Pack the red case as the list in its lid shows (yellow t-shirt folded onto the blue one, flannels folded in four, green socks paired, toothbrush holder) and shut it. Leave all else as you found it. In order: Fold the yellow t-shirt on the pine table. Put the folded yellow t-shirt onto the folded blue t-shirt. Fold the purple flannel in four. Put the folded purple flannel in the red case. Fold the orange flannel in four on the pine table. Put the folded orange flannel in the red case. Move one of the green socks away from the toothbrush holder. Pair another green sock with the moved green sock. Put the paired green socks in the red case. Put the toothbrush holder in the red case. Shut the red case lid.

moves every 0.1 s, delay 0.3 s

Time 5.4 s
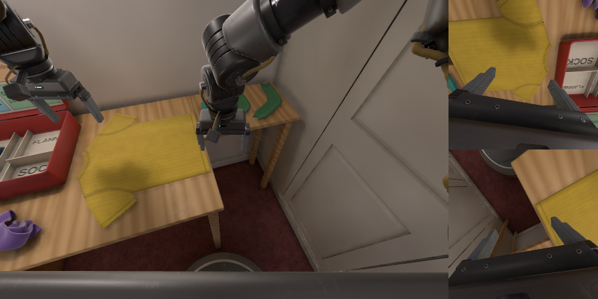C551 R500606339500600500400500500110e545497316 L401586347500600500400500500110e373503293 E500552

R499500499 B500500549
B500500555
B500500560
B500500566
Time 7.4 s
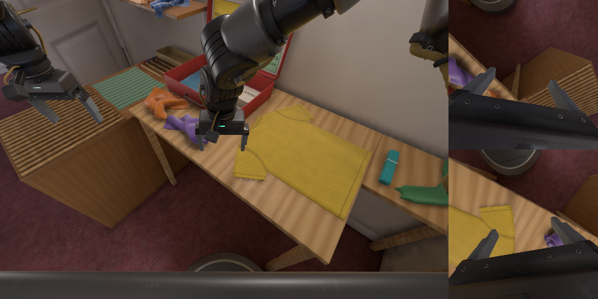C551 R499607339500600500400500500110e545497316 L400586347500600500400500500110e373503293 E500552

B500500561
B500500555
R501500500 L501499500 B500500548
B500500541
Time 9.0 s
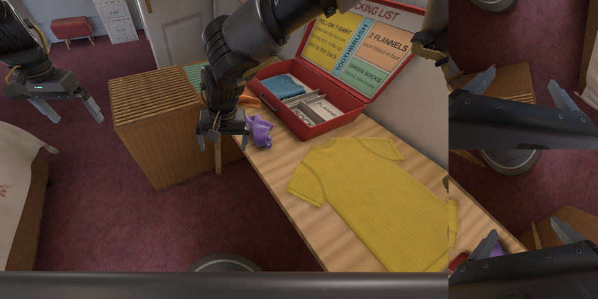C551 R500606339500600500400500500110e546497316 L401586347500600500400500500110e373503293 E500552

B510500500
B510500500
B510500499
B510500499
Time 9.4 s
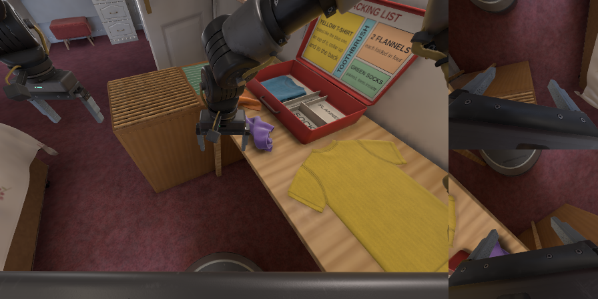C551 R500607339500600500400500500110e546497316 L401586347500600500400500500110e373503293 E500552

B509500500
B508500500
B507500500
B506500500
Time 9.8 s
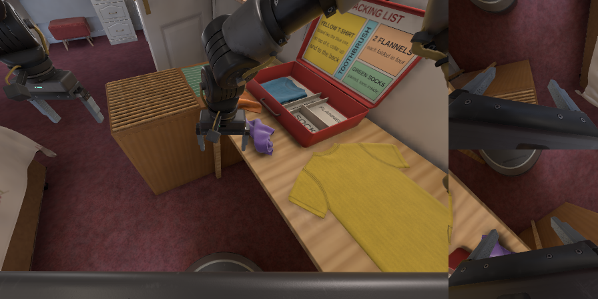C551 R500607339500600500400500500110e546497316 L401586347500600500400500500110e373503293 E500552

hold
hold
hold
hold
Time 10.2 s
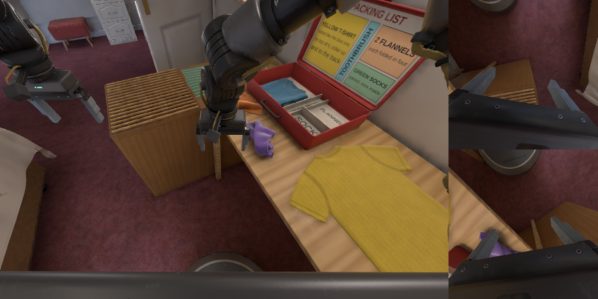C551 R500607339500600500400500500110e546497316 L401586347500600500400500500110e373503293 E500552

hold
hold
hold
hold
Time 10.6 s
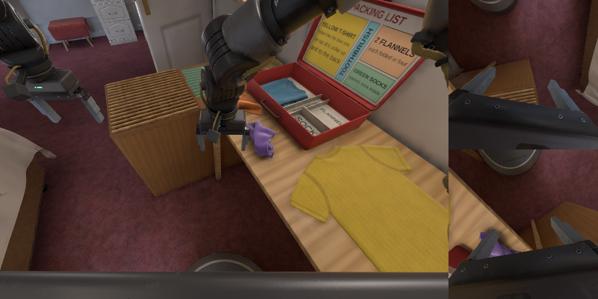C551 R500606339500600500400500500110e546497317 L401586347500600500400500500110e373503293 E500552

hold
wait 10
B500500502
B500500505
B500500506
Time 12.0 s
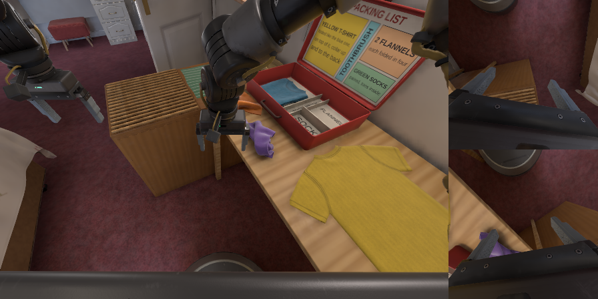C551 R500606339500600500400500500110e546497316 L401586347500600500400500500110e373503293 E500552

hold
hold
hold
hold
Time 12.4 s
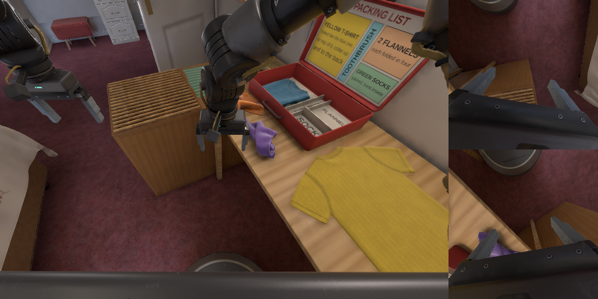C551 R500606339500600500400500500110e546497316 L401586347500600500400500500110e373503293 E500552

hold
hold
hold
hold
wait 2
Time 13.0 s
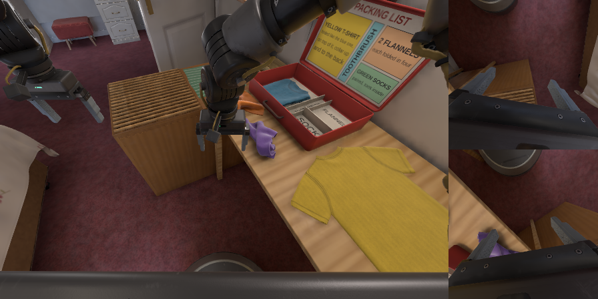C551 R500606339500600500400500500110e546497316 L401586347500600500400500500110e373503293 E500552

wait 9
B495500500
B482500500
B468500501
B462500501
B467500501
B481500501
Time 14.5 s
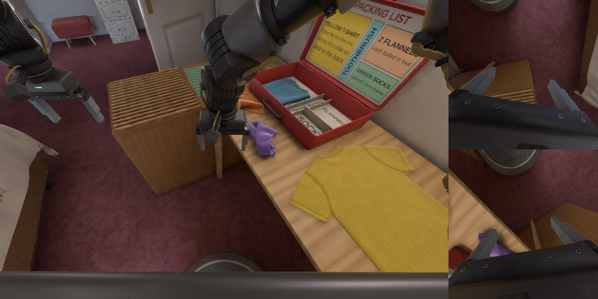C552 R500607338500600499400500500110e546496313 L401586347500600499400500500110e373502289 E500552

B495500506
B501500518
L499502502 B501500534
R498498497 B500500549
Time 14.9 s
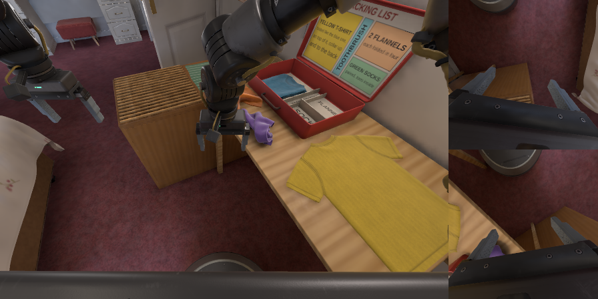C551 R500606340500600501400500500110e545497318 L401585348500600501400500500110e373503295 E500552

B500500561
L498499498 B500500570
R499501502 L499501501 B500500573
B500500574
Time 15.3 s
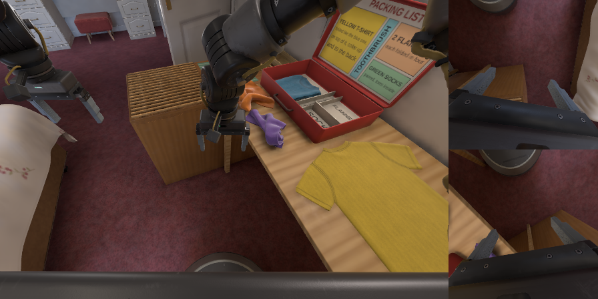C551 R500606339500600500400500500110e543497318 L400586347500600500400500500110e371503290 E500552

B500500571
B500500565
B500500554
R502500500 B500500541
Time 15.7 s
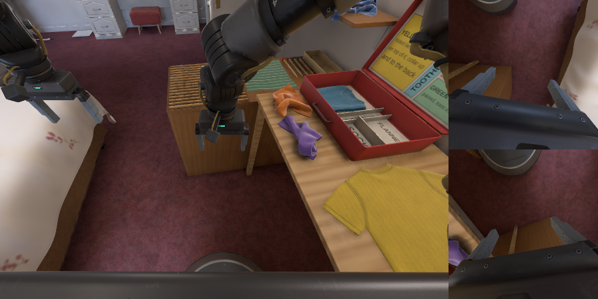C551 R499607339500600500400500500110e543497317 L400586347500600500400500500110e371503289 E500552

L502500501 B500500525
R502500500 L502499501 B501500511
R502500500 L503499501 B509500501
B522500498
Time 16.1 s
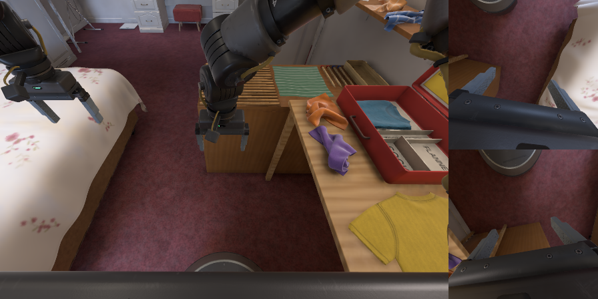C551 R500606339500600500400500500110e545497317 L400586347500600500400500500110e373503292 E500552

B536500498
B548500499
B557500498
B562500498
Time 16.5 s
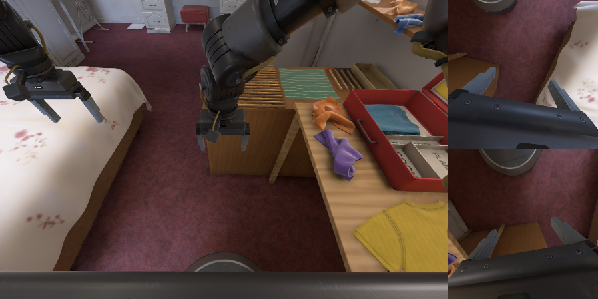C551 R500606340500600501400500500110e545497320 L401585348500600501400500500110e373503297 E500552

B562500498
B560500499
B552500499
B543500499
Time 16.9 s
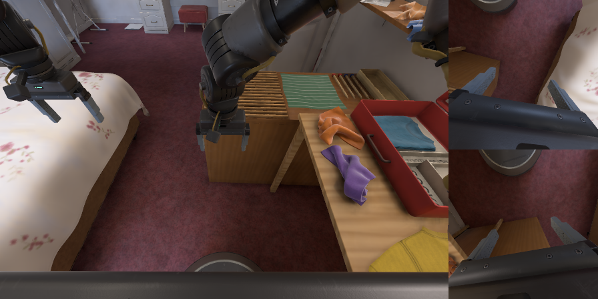C551 R500606339500600500400500500110e546497320 L401586347500600500400500500110e373503296 E500552

B529500499
B514500500
hold
hold
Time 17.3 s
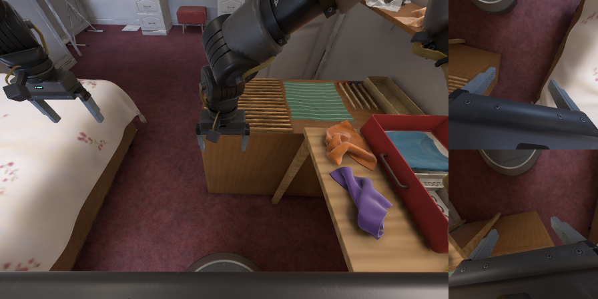C551 R500607339500600500400500500110e546496316 L401586347500600500400500500110e373502293 E500552

hold
hold
L500501502
hold
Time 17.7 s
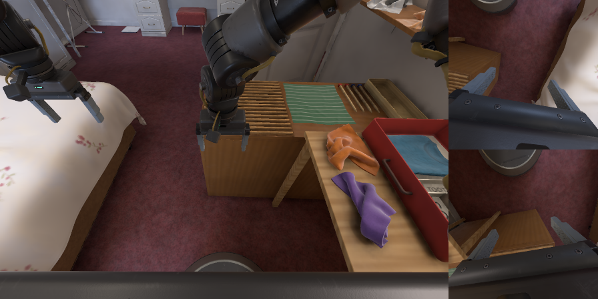C551 R500606339500600500400500500110e546497317 L401585347500600500400500500110e373503294 E500552

hold
hold
hold
hold
